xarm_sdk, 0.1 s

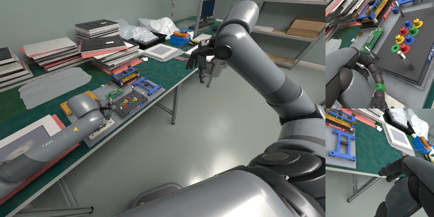R 504 -291 265, 0 0 -100, 100 0 0, 96, tips 17 -13 122, 29 106 123, 6 107 125, -18 107 121. L 556 149 59, 3 0 -100, -100 1 -3, 1, tips 17 -32 107, 25 -56 109, 6 -44 69, -13 -41 61. Base. Camera 124 -22 526, 63 -19 -75, -29 -96 0
right.set_servo_cartesian([503.7, -290.8, 264.8, 180.0, 0.0, 90.0])
right.set_gripper_position(850)
right.move_thumb(16.8, -12.7, 121.9)
right.move_index(29.1, 106.0, 123.5)
right.move_middle(5.6, 107.0, 124.6)
right.move_ring(-18.0, 106.8, 121.1)
left.set_servo_cartesian([555.5, 149.4, 58.9, -178.5, 0.1, -90.8])
left.set_gripper_position(10)
left.move_thumb(17.0, -32.4, 107.0)
left.move_index(24.8, -56.0, 108.7)
left.move_middle(5.6, -44.1, 68.9)
left.move_ring(-13.3, -40.7, 60.6)
base.move(0.0, 0.0, 0.0)

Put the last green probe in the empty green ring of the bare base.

right.set_servo_cartesian([504.4, -291.2, 264.3, 180.0, 0.0, 90.0])
left.set_servo_cartesian([594.0, 124.2, 73.7, -178.6, 0.2, -90.9])
left.set_gripper_position(0)
left.move_thumb(18.1, -34.4, 106.9)
left.move_index(24.8, -54.0, 108.4)
left.move_middle(5.6, -44.1, 66.8)
left.move_ring(-13.3, -41.7, 58.6)
